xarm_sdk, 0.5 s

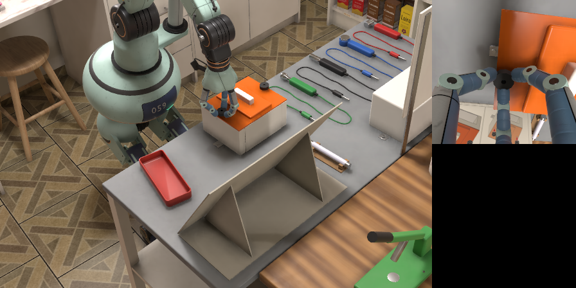R 401 -48 115, 1 0 -100, 42 91 0, 21, tips 0 -19 146, 16 10 145, -16 8 145. Base. Camera 1427 -918 1218, -57 47 -67, 68 73 -7
arm.set_servo_cartesian([401.4, -48.1, 114.9, -179.9, 0.4, 155.4])
arm.set_gripper_position(125)
arm.move_thumb(0.0, -18.9, 145.7)
arm.move_index(15.8, 10.0, 145.2)
arm.move_middle(-15.8, 8.2, 145.2)
base.move(0.0, 0.0, 0.0)

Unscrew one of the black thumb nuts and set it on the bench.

arm.set_servo_cartesian([399.9, -47.3, 116.0, -179.7, 0.1, 219.3])
arm.set_gripper_position(36)
arm.move_thumb(0.0, -6.2, 139.7)
arm.move_index(3.2, -1.6, 136.7)
arm.move_middle(-0.5, 1.2, 136.7)
base.move(-0.2, -0.2, 0.0)
